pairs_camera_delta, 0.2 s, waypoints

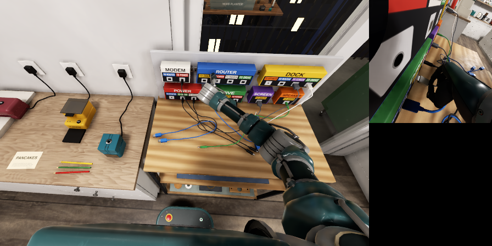R 211 -72 793, 5 25 97, 99 8 -7, 0, tips 15 40 107, 19 55 108, 7 45 63, -10 43 56, -22 42 51. Base. Head 3 57. Camera 665, 0 -54 -84

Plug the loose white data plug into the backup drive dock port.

position x=+0 y=-2 z=-2 rotation rx=+0.2 ry=+0.2 rz=-0.1 thumb thumb_x=+3 thumb_y=+8 thumb_z=-4 index index_x=+1 index_y=-8 index_z=-5 middle middle_x=+0 middle_y=+0 middle_z=+0 ring ring_x=+0 ring_y=+0 ring_z=+0 little little_x=+0 little_y=+0 little_z=+0 | base forward=+0 left=+0 turn_left=+0.0 | head pan=-0.1 tilt=+0.0
